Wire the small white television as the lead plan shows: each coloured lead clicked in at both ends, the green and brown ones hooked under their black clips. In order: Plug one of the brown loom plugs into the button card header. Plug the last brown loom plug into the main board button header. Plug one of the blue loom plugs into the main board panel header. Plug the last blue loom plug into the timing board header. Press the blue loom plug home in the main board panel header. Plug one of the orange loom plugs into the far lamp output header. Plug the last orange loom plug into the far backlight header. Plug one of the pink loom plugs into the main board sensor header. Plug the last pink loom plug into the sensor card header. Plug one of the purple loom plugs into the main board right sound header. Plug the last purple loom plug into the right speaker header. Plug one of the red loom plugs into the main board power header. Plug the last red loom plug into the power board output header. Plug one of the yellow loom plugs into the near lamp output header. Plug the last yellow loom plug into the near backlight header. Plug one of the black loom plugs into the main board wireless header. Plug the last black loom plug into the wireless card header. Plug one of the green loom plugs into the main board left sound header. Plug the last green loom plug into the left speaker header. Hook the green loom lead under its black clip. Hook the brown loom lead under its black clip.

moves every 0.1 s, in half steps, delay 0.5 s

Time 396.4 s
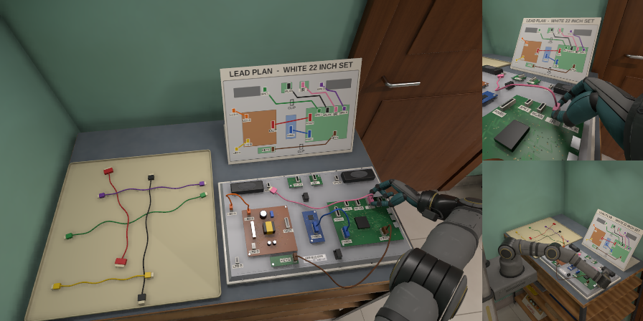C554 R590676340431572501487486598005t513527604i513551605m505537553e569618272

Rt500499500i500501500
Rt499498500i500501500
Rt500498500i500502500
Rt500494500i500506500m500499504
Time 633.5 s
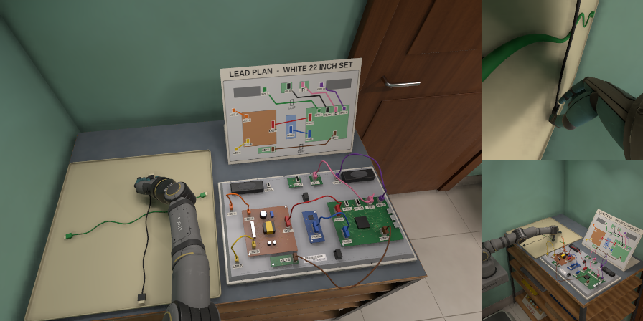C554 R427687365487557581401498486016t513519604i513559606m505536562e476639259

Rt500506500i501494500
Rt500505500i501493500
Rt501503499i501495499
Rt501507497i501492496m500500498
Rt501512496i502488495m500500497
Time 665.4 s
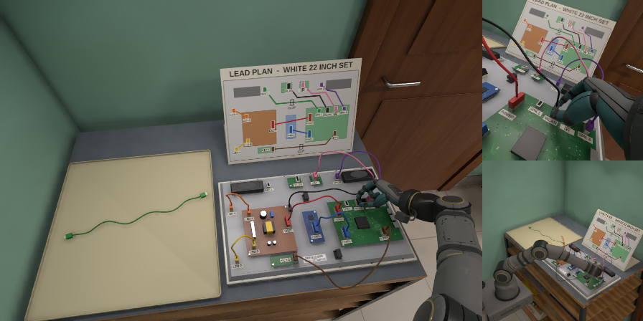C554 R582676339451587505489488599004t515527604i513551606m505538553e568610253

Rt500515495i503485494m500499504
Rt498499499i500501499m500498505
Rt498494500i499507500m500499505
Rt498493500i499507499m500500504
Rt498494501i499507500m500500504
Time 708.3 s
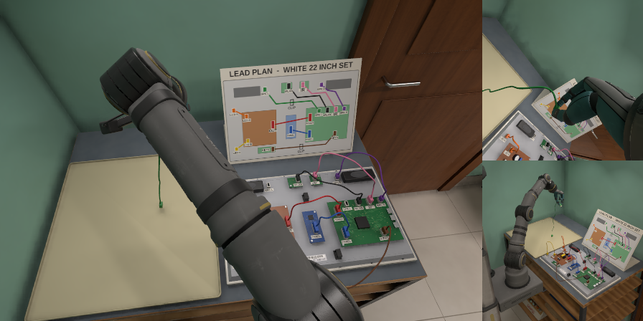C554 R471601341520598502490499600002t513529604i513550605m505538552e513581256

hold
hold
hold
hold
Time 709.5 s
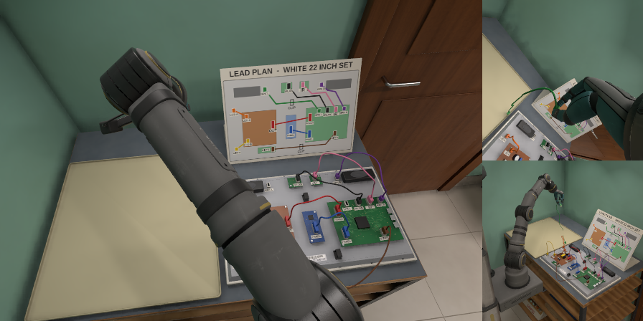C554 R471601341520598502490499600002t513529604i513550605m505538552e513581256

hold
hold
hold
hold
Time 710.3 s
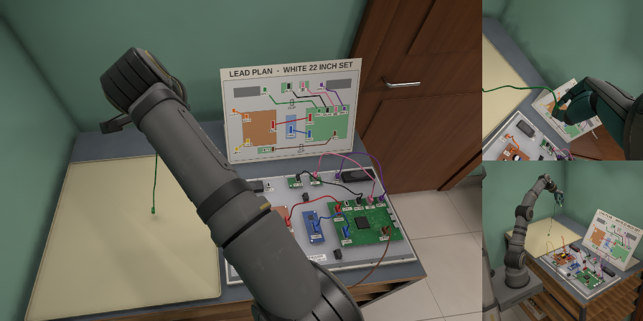C554 R471601341520598502490499600002t513529604i513550605m505538552e513581256

hold
hold
hold
hold
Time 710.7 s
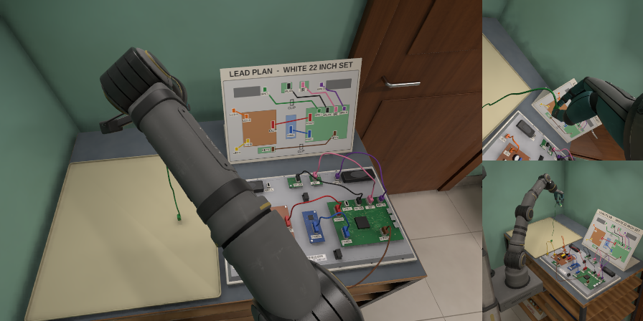C554 R471601341520598502490499600002t513529604i513550605m505538552e513581256

hold
hold
hold
R501502502
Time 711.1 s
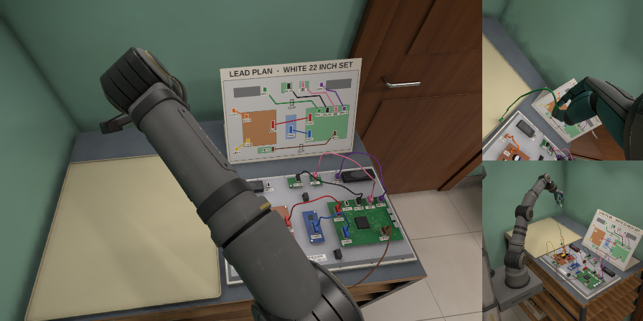C554 R471601341520598502490499600002t513529604i513550605m505538552e513581256

R501506502
R503508501
R503506501
R503504501
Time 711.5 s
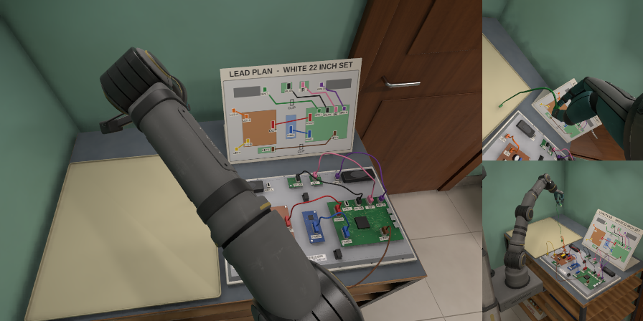C554 R471601341520598502490499600002t513529604i513550605m505538552e513581256

R503504501
R503504501
R503504501
hold
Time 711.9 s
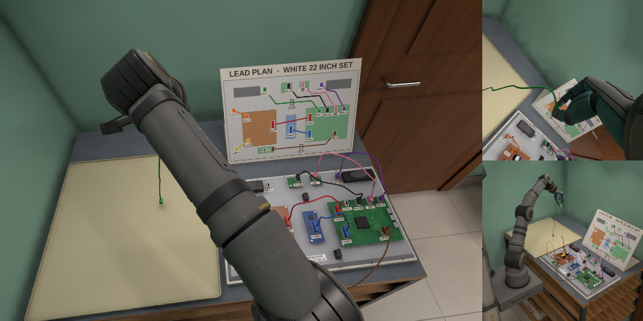C554 R471602341520598502490499600002t513529604i513550605m505538552e513580256

R503502501
R503504501
hold
R503504501
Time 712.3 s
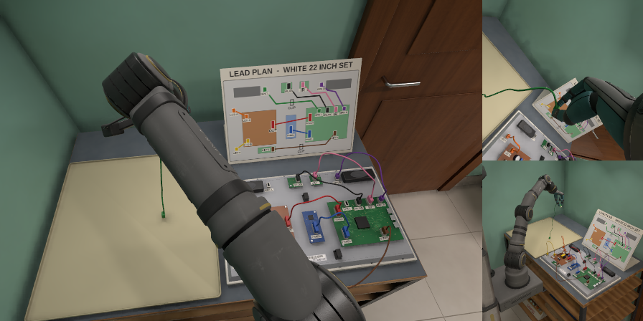C554 R471603341520598502490500600002t513529604i513550605m505538552e514580255

hold
hold
hold
hold
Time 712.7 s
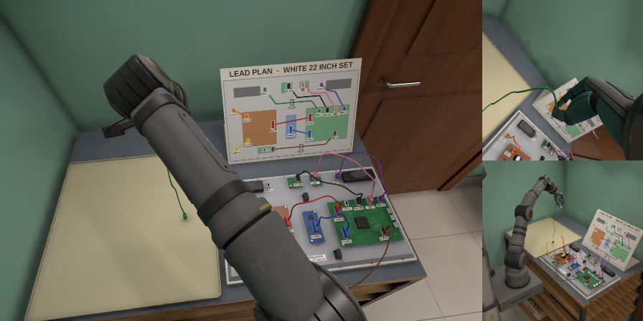C554 R471604341520598502490499600002t513529604i513550605m505538552e514580255

R501500490
R501498478
R500498469
R502496468
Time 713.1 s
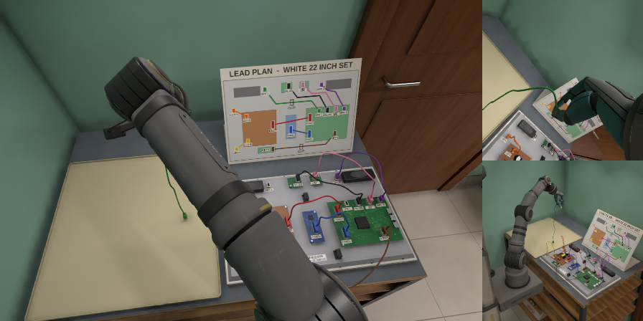C554 R471604341520598502490499600002t513529604i513550605m505538552e514579255

R501494478
R503490489
R504484500
R509478506
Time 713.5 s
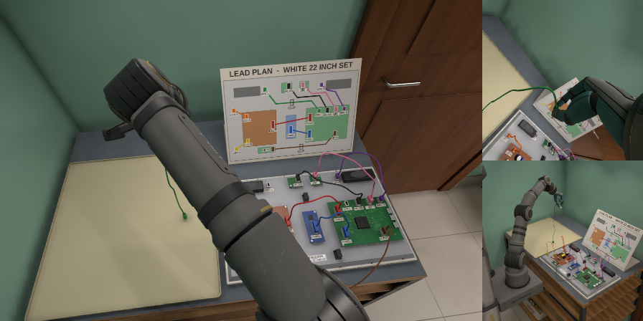C554 R471604340520598502490499600002t513529604i513550605m505538552e514579254

R515470509
R523466514
R531464516
R539462518
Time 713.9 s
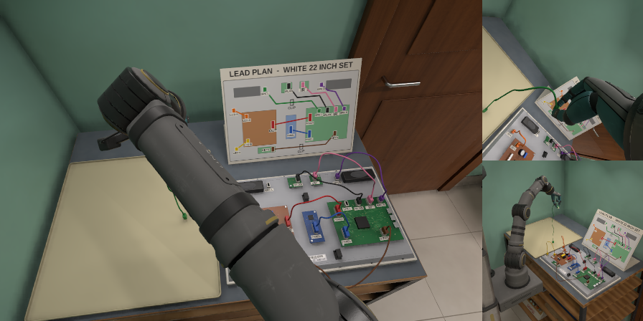C554 R471603335520598503490499600002t513529604i513550605m505538552e516576251

R550460521
R560460522
R571460524
R581460525
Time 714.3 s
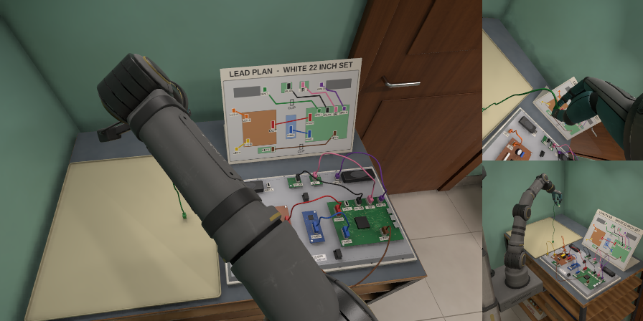C554 R472599337520598503490499600002t513529604i513550605m505538552e516577252

R590464524
R598472526
R605480522
R611490521
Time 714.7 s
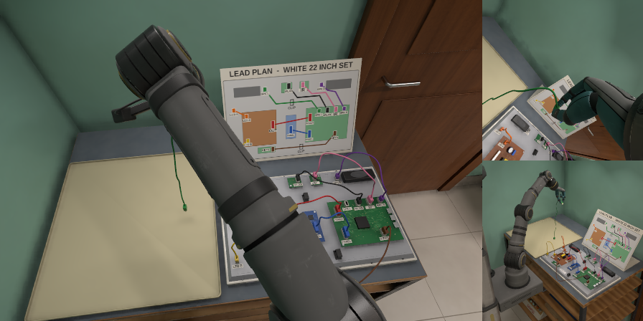C554 R479593340520598502490500600002t513529604i513550605m505538552e518577254

R615498516
R615506511
R610512507
R602514505
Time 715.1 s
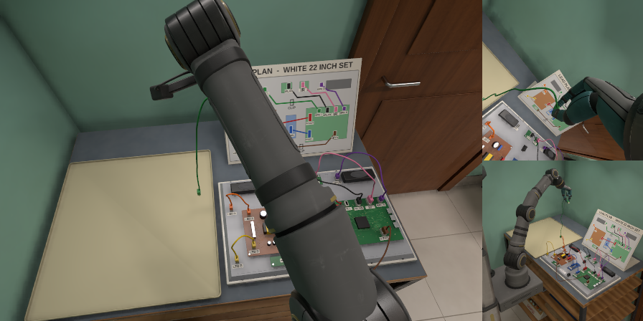C554 R493587343520598502490499600002t513529604i513550605m505538552e523576255

R594516503
R584516503
R573516500
R563514499
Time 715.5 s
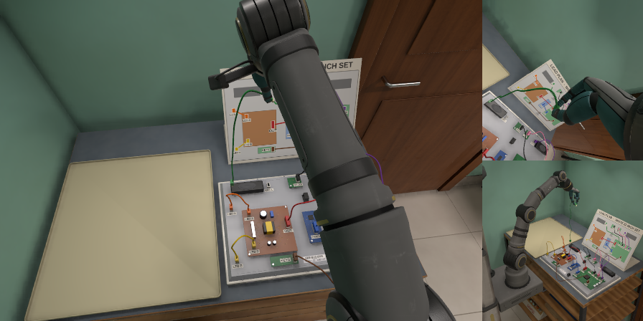C554 R512586346520598502490499600002t513529604i513550605m505538552e530572251

R553514498
R541512498
R532512499
R523508500
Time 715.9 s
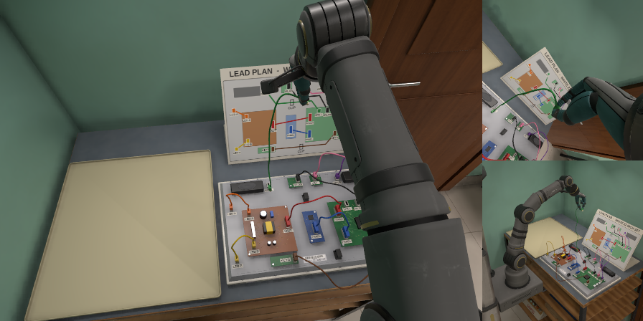C554 R527589347520598502490499600002t513529604i513550605m505538552e535570247

R516506499
hold
hold
hold
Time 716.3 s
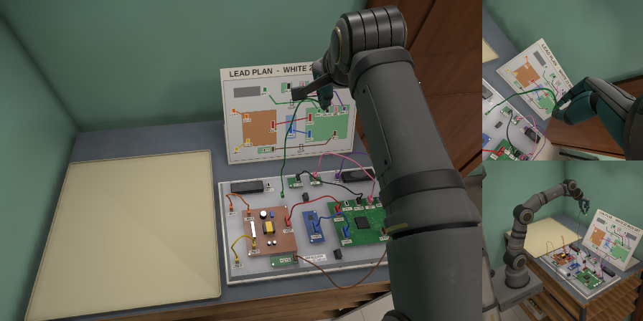C554 R537592346520598503490499600002t513529604i513550605m505538552e538569244

hold
hold
R498494501
R495492503
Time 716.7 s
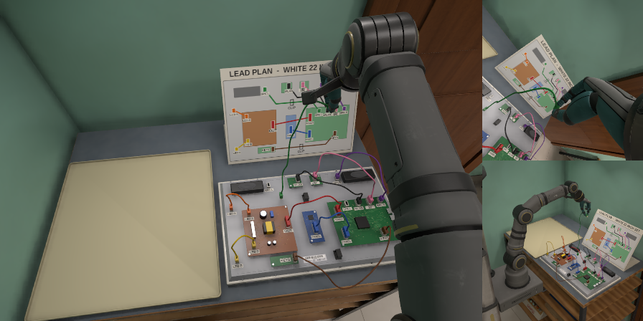C554 R540593346520598502490499600002t513529604i513550605m505538552e539568244

R489488505
R480488505
R470488509
R461488510
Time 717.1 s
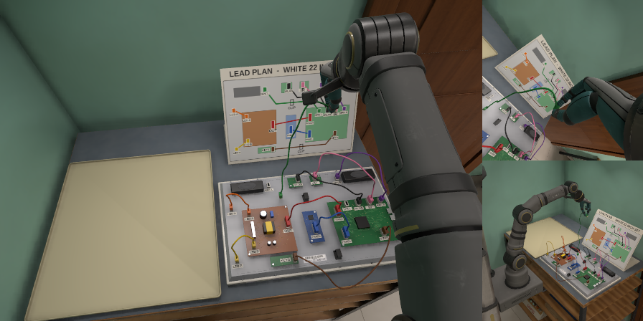C554 R540593346520598502490499600002t513529604i513550605m505538552e539568244

R452488513
R443488514
R438490517
R435490516
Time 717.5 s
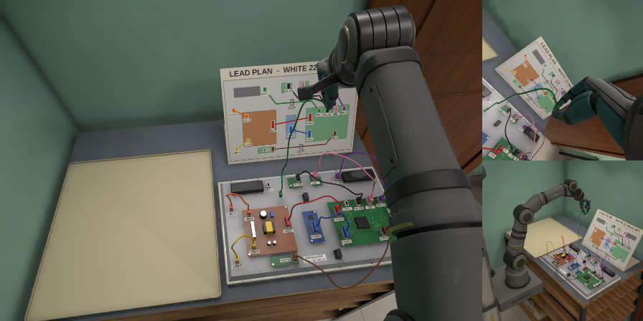C554 R537591347520598502490499600002t513529604i513550605m505538552e538569246

R435490516
R435490516
R438494517
R439498516
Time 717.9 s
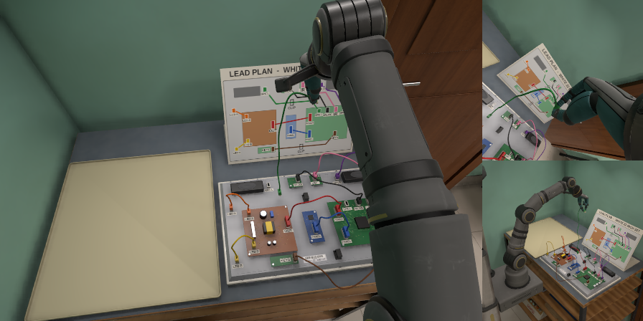C554 R529589348520598502490500600002t513529604i513550605m505538552e536570248

R447500514
R455500511
R466502509
R476502507
